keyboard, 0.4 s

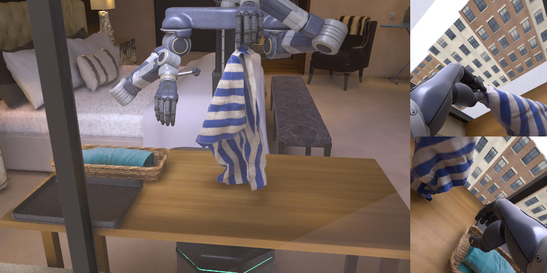R -123 424 1246, -3 98 -18, 3 -17 -98, 38, tips 15 20 124, 21 74 125, 4 73 125, -13 74 122, -27 76 109. L 104 147 1092, -6 93 -37, 13 38 92, 0, tips 14 -40 124, 24 -48 125, 3 -50 126, -13 -47 121, -28 -49 109. Base. Camera 617, 0 36 93, 100 1 0

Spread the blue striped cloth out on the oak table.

R> d4 f1 s1 i1 L> d79 f52 s11 i4 l1
